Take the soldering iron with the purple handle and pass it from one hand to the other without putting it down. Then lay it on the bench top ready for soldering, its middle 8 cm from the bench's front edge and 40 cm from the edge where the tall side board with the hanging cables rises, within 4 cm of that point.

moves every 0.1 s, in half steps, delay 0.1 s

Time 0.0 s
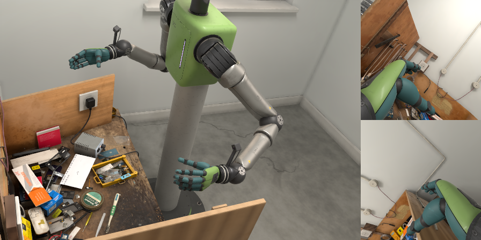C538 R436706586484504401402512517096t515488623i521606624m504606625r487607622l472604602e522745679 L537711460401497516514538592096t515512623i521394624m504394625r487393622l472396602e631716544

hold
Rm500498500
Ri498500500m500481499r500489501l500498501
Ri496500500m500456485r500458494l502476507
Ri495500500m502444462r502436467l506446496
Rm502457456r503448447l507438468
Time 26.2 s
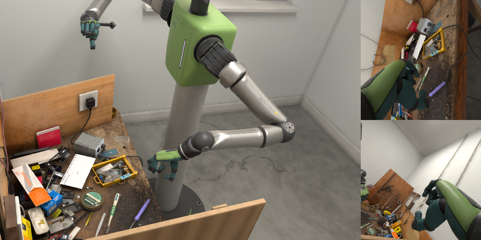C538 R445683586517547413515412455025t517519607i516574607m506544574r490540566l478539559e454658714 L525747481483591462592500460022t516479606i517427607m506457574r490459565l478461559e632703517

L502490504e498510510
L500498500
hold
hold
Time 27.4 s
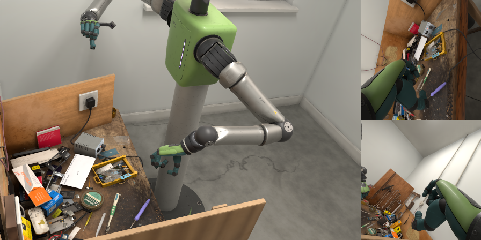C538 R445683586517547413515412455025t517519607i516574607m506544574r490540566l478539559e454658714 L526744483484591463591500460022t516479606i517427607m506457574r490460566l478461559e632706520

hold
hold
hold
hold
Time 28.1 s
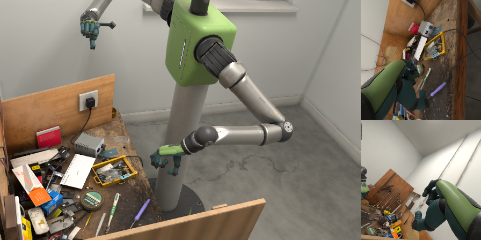C538 R445683586517547413515412455025t517519607i516574607m506544574r490540566l478539559e454658714 L526744483484591463591500460022t516479606i517427607m506457574r490460566l478461559e632706520

done
